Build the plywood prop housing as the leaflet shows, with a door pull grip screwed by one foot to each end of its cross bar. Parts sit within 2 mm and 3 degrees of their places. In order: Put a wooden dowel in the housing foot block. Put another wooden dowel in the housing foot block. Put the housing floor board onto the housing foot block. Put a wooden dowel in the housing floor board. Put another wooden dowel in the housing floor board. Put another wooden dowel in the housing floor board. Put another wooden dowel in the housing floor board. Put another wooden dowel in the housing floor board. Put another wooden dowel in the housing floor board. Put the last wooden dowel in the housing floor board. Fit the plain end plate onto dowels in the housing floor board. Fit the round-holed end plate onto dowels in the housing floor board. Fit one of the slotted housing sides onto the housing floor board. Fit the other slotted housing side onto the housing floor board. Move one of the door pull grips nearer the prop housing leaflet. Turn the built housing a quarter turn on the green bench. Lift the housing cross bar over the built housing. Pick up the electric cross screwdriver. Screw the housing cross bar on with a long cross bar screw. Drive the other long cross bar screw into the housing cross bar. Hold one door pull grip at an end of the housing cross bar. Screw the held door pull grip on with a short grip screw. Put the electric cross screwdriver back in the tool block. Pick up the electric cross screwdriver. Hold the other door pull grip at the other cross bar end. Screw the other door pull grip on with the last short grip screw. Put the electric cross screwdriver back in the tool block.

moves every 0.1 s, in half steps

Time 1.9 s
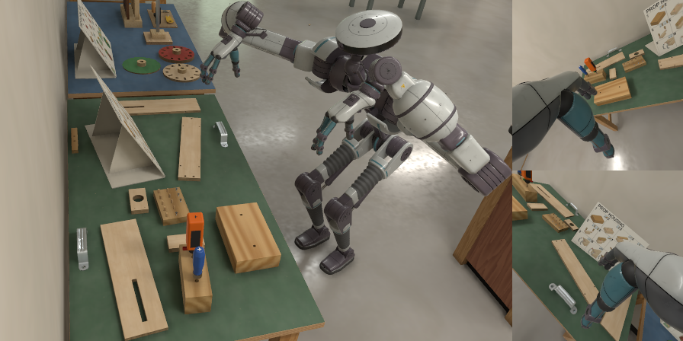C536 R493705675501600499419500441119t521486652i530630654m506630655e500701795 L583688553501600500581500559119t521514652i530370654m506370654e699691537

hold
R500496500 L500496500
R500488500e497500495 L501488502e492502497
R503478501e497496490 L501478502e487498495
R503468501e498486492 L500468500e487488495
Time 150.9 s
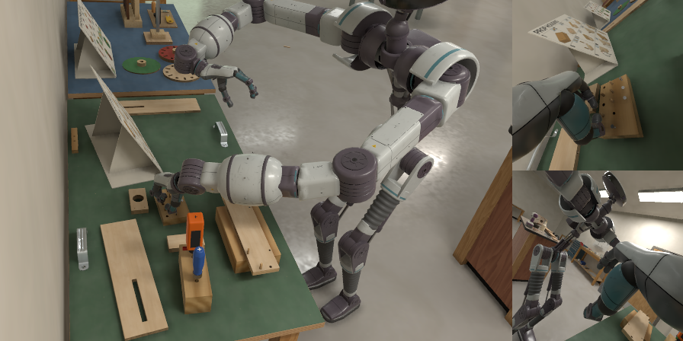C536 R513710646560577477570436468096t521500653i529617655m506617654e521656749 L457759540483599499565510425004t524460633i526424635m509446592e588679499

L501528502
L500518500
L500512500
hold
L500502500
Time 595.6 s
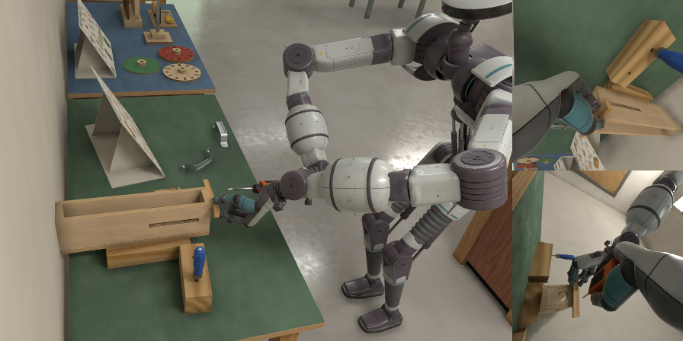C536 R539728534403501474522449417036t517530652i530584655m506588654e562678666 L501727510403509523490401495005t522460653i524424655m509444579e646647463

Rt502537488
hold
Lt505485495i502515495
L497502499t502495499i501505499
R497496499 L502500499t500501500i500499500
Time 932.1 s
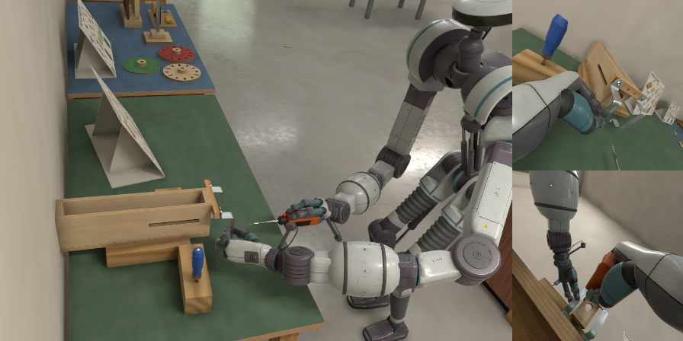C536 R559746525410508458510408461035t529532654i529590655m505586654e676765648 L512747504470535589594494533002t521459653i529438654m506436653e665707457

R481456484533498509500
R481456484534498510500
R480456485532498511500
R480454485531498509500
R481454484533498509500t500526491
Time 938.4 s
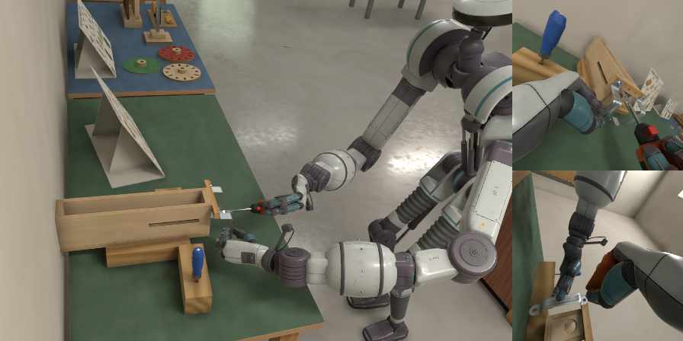C536 R536726513408515463524447419035t529532653i530589655m506586654e643758645 L512747504475535590595491529002t521459653i531438654m506435654e662706458

R489500496 L497502499
hold
R488498499
hold
hold
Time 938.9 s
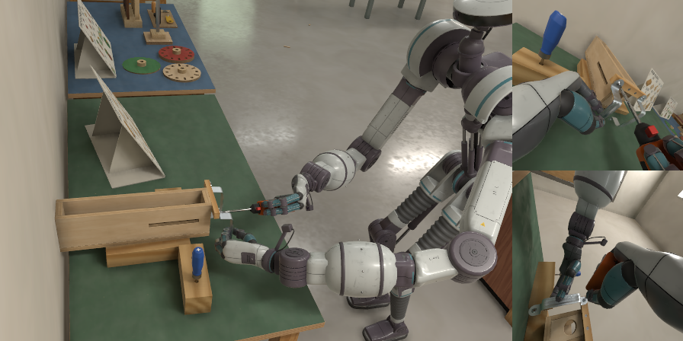C536 R536726513408515463525447419035t529532653i530589655m506586654e642758645 L512747504475535590595491529002t521459653i531438654m505435654e661706458

hold
hold
hold
hold
hold
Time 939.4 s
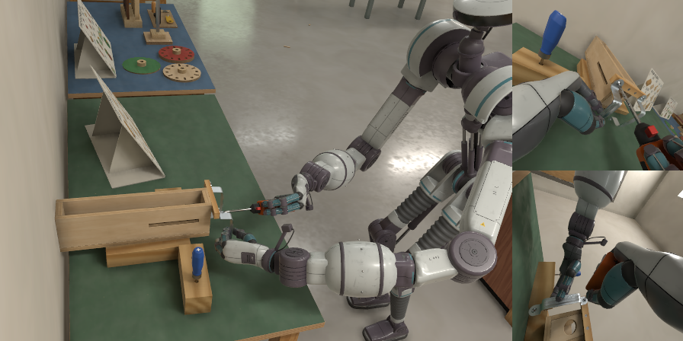C536 R536726513408515463525447419035t529532653i530589655m506586654e642758645 L512747504475535590595491529002t521459653i531438654m505435654e661706458

L497502499
L496504500
hold
hold
hold
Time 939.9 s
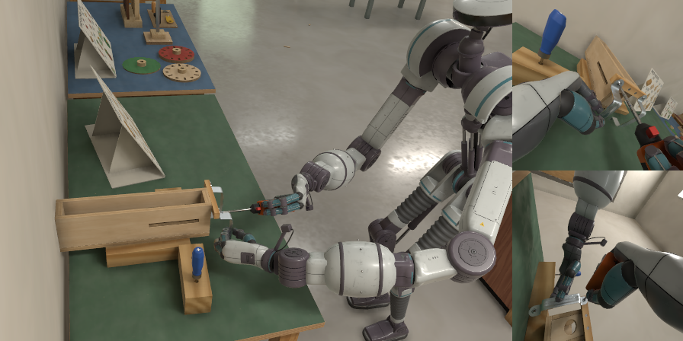C536 R536726513408515463525447419035t528532653i530589655m506586654e642758645 L511747504475535590595491529002t521459653i531438654m505435654e661706459

hold
hold
hold
hold
hold
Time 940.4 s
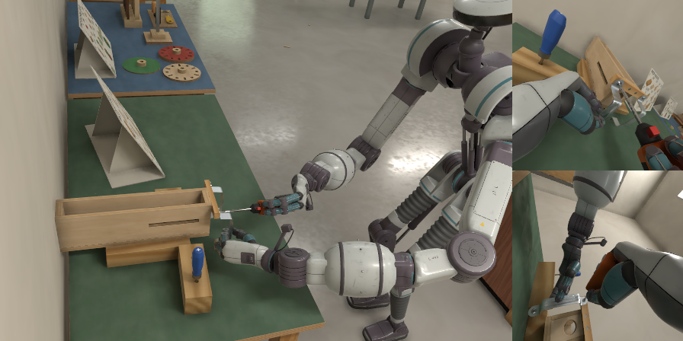C536 R536726513408515463525447419035t528532653i530589655m506586654e642758645 L511747504475535590595491529002t521459653i531438654m505435654e661706459

hold
hold
hold
hold
Rt501527492i499483496m500495498
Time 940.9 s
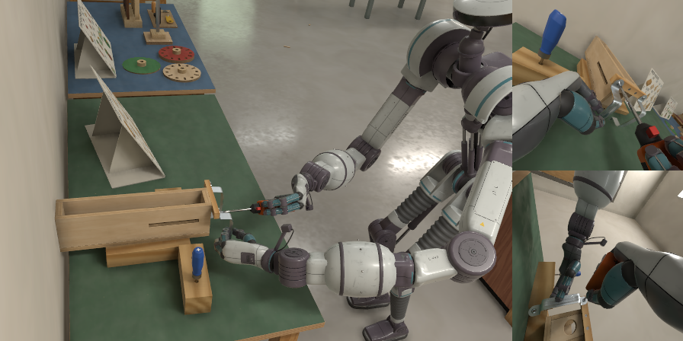C536 R536726513408515463525447419035t528532653i530589655m506586654e642758645 L511747504475535590595491529002t521459653i531438654m505435654e661706459

hold
R493500499
R499500503 L499500498
R501500502
hold
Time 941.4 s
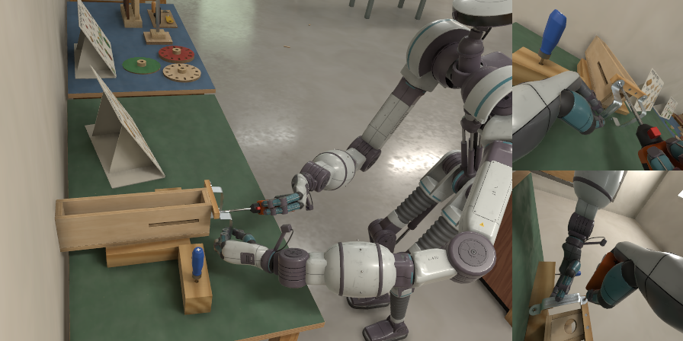C536 R536726513408515463524447419035t528532653i529589655m505586654e642758645 L511747504475535590595491529002t521459653i531438654m505435654e661706458

hold
hold
hold
hold
hold
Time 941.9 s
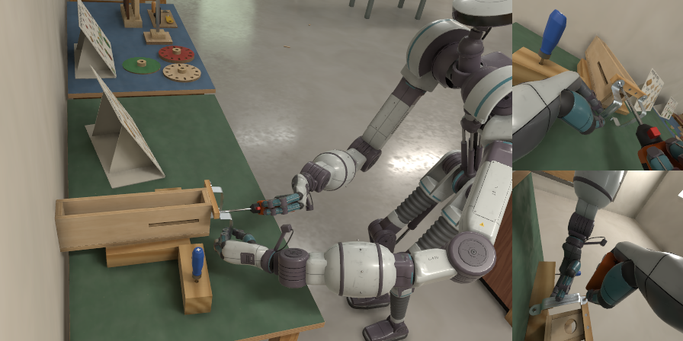C536 R536726513408515463524447419035t528532653i529589655m505586654e643758645 L511747504475535590595491529002t521459653i531438654m505435654e661706458

L500498500
L502498499
Lt505477492m501507496
L500498500
hold
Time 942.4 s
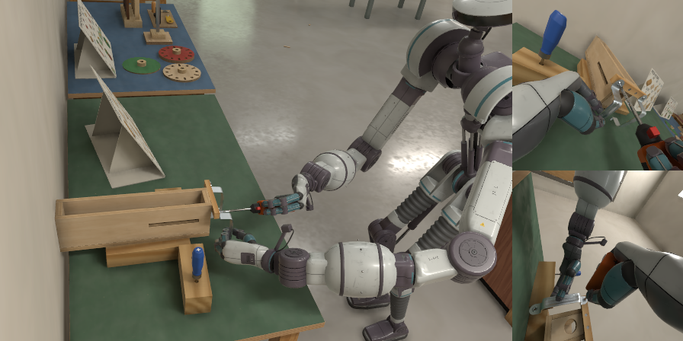C536 R536726513408515463524447419035t528532653i529589655m505586654e643758645 L511747504475535590595491529002t521459653i531438654m506435654e661706458

hold
R498500501
R494500501
R491500500
R488498499
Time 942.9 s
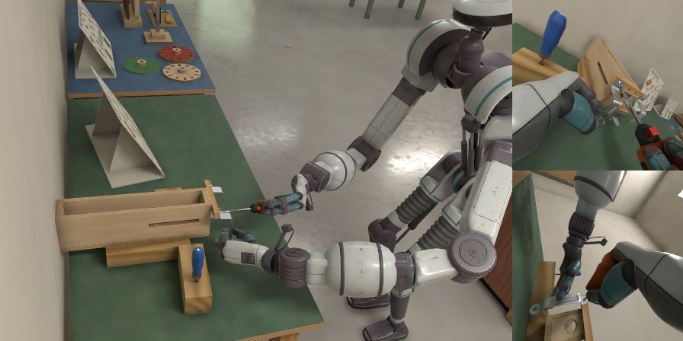C536 R536726513408515463524447419035t528532653i529589655m505586654e642758645 L511747504475535590595491529002t521459653i531438654m506435653e661706458

R487500500
hold
R488500499
hold
hold
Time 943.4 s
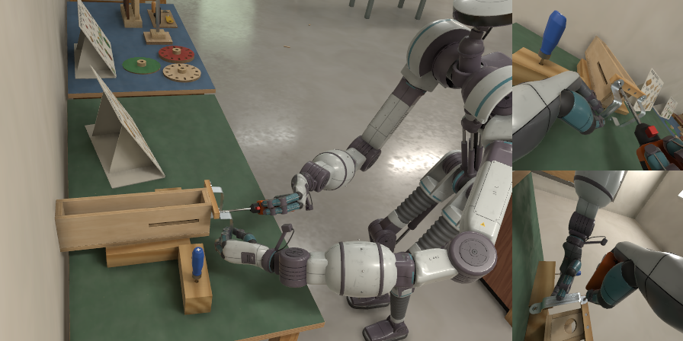C536 R536726513408515463524447419035t529532653i529589655m505586654e642758645 L512747504475535590595491529002t521459653i531438654m506435653e661706458

L497500499
R487500500
hold
hold
hold
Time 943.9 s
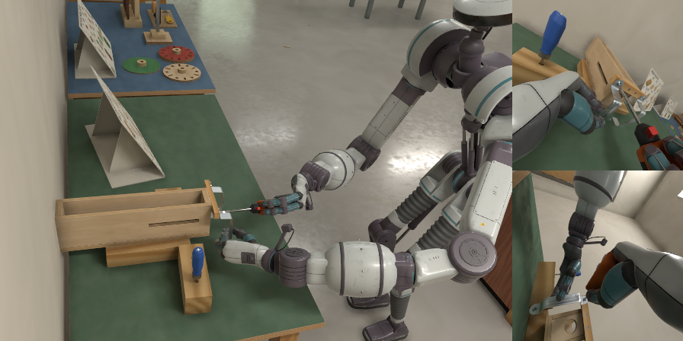C536 R536726513408515463525447419035t529532653i529589655m505586654e641758646 L511747504475535590595491529002t521459653i531438654m506435653e661706458

hold
hold
hold
hold
hold
